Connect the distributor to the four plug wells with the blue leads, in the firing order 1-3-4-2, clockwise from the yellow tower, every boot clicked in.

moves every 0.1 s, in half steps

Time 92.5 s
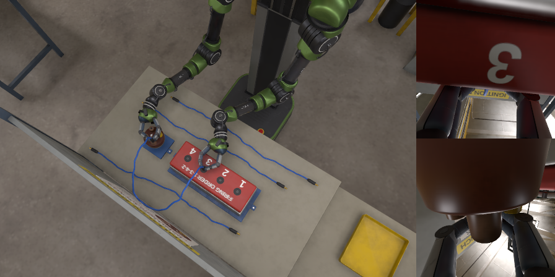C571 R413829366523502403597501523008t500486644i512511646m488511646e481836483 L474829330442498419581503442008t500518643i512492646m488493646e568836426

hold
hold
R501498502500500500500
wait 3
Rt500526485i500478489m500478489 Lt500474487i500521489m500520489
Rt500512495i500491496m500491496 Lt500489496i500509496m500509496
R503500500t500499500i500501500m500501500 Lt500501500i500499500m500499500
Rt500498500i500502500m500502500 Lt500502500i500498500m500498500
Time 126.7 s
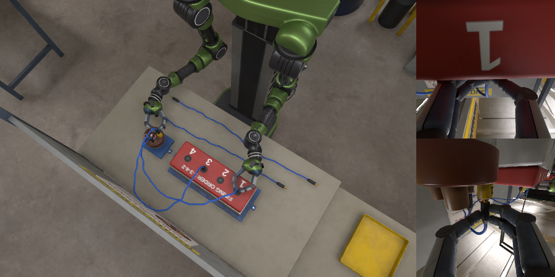C571 R420827375523498403597509523009t500486645i512513645m488511645e488836490 L511827304442498419581488442009t500516644i512488645m488492645e574835433

hold
hold
hold
Lt500473486i500522489
hold
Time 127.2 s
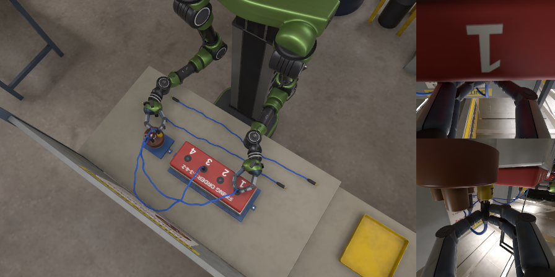C571 R420827375523498403597509523009t500486645i512513645m488511645e488836490 L511827304442498419581488442009t500516644i512488645m488492645e574835434

R500508500503500493500 L500508500506500508500
R500514500504500488500 L501514502512500516500
R501520502502500486500 L500520503512500516500
R501522502503500490500 L500522503
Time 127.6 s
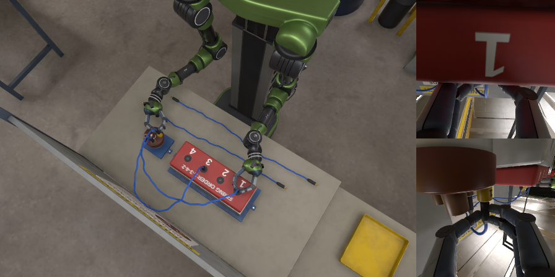C571 R420828375523497403597504523009t500486645i512513645m488511645e488836490 L511828304442497419581496442008t500516644i512489645m488492645e574835433

R501526502 L498526501505500504500
R500530500t500529484i500479490m500475486 L498530501t500472485i500519490
R500530500t500531481m500478489 L497530500t500469482i500521489m500523487
R500522500
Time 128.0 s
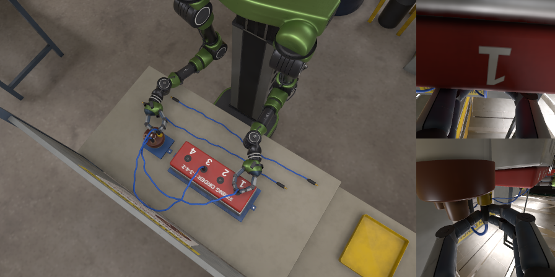C571 R420830375523496403597503523008t500487644i512513645m488511645e488836490 L511829304442496419582497442008t500516644i512490645m488492645e574835433

R500512500 L498512501
R502502499 L498502501
R502498499 L498500501
hold
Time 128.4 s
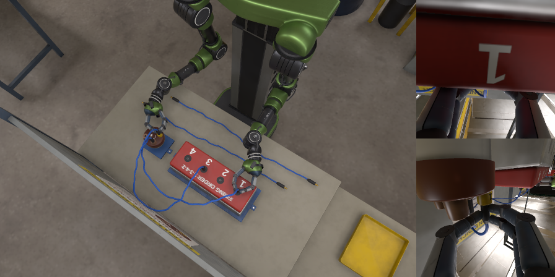C571 R420829375523498403597502523008t500487644i512513645m488512645e488836490 L511829304442498418582497442008t500516644i512490645m488491645e574835433

hold
hold
hold
hold
